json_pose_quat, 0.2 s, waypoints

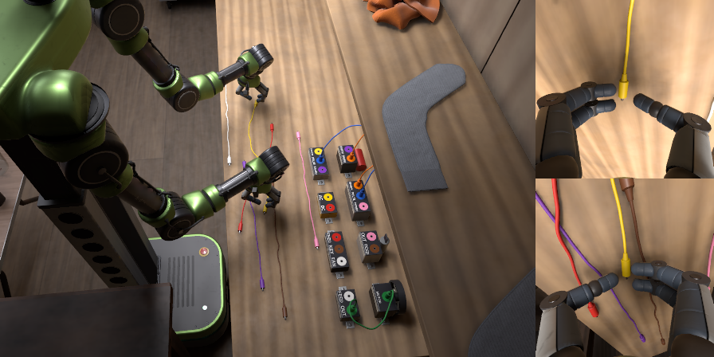R 430 0 30, 16 -10 -98, 95 -24 18, 15, tips 0 -16 128, 12 16 130, -12 16 130. L 440 504 26, 18 0 -98, -94 31 -17, 21, tips 0 19 130, 12 -19 131, -12 -18 131. Base. Camera 373 -755 1284, 5 57 -82, 100 -10 0
{"right": {"position": [0.430, 0.000, 0.030], "rotation": [0.087, 0.786, 0.611, 0.034], "gripper": 0.015, "thumb": [0.000, -0.016, 0.128], "index": [0.012, 0.016, 0.130], "middle": [-0.012, 0.016, 0.130]}, "left": {"position": [0.440, 0.504, 0.026], "rotation": [0.073, -0.587, 0.805, -0.054], "gripper": 0.021, "thumb": [0.000, 0.019, 0.130], "index": [0.012, -0.019, 0.131], "middle": [-0.012, -0.018, 0.131]}, "base": [0.000, 0.000, 0.000]}

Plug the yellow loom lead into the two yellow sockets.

{"right": {"position": [0.435, 0.001, 0.013], "rotation": [0.039, 0.799, 0.601, -0.001], "gripper": 0.011, "thumb": [0.000, -0.015, 0.128], "index": [0.012, 0.015, 0.130], "middle": [-0.012, 0.015, 0.130]}, "left": {"position": [0.444, 0.499, 0.006], "rotation": [0.036, -0.587, 0.809, -0.004]}}
